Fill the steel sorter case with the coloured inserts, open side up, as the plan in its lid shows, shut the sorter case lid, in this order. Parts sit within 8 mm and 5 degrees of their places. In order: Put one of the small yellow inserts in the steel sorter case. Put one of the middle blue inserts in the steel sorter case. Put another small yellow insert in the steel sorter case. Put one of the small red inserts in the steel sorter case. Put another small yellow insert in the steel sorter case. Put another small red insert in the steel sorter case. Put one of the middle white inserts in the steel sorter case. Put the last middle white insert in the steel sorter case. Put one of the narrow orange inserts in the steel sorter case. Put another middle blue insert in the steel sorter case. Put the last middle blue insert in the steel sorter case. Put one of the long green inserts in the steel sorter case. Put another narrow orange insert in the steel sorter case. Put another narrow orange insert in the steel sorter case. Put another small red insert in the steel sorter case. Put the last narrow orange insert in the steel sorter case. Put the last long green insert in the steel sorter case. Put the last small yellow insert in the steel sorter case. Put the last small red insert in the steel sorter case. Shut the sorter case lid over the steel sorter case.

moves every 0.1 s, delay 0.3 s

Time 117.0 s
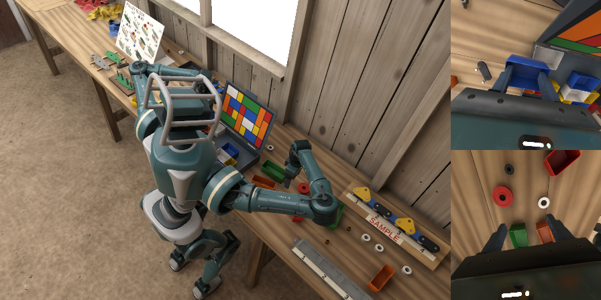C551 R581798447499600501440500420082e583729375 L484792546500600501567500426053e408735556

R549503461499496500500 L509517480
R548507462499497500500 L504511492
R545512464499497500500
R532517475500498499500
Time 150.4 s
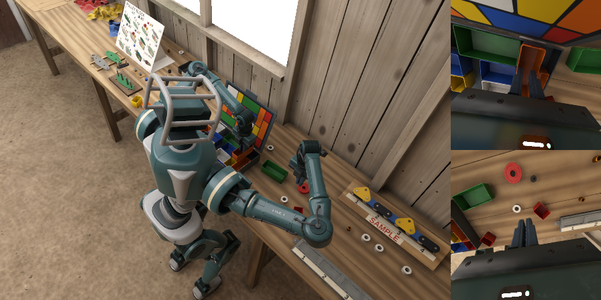C551 R581780433500600500568500427004e576734358 L528804497500600500567500426014e475728546

L500515500
L500517500
L500516500
L500513500
L500509500
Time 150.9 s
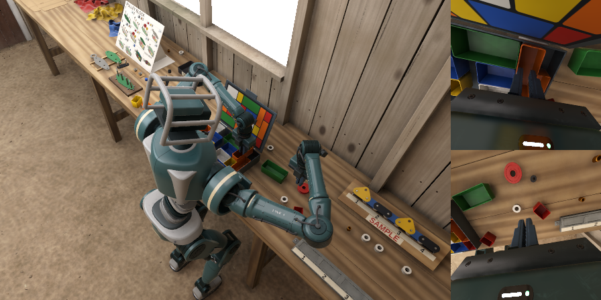C551 R581780433500600500568500427004e576734358 L528808497500600500567500426014e476730546

L500504500
hold
L500502500500500500493
hold
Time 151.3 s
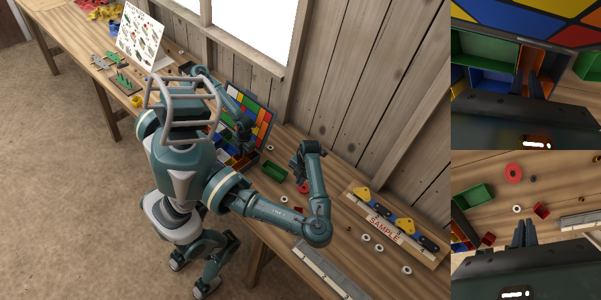C551 R581780433500600500568500427004e576734358 L528813497500600500567500426013e477733546

hold
hold
hold
hold
L500489500
